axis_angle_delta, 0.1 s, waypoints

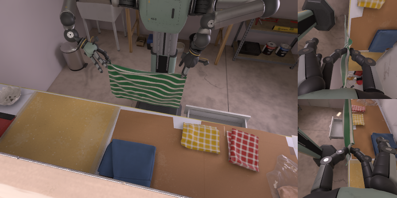R 446 -267 1245, 3 81 -59, 99 6 13, 0, tips 0 -5 144, 23 78 145, 0 7 148, -23 87 141. L 448 179 1231, 8 -23 -97, 100 0 8, 0, tips 0 10 146, 23 -78 145, 0 -7 148, -23 -78 145. Base. Camera 1223 149 1979, -59 -13 -79, -22 98 1

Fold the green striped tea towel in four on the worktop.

right position: 0.0 -0.2 -1.0; rotation: 0.48 0.02 -0.88 1.1; gripper: 0.0; thumb: 0.0 2.3 -1.4; index: 0.0 0.0 0.0; middle: 0.0 -3.9 -2.8; ring: 0.0 0.1 -0.1
left position: 0.0 0.0 0.5; rotation: 0.89 -0.46 0.00 1.1; gripper: 0.0; thumb: 0.0 -2.7 -1.6; index: 0.0 0.0 0.0; middle: 0.0 4.0 -2.8; ring: 0.0 0.0 0.0
base: 0.0 0.0 0.0
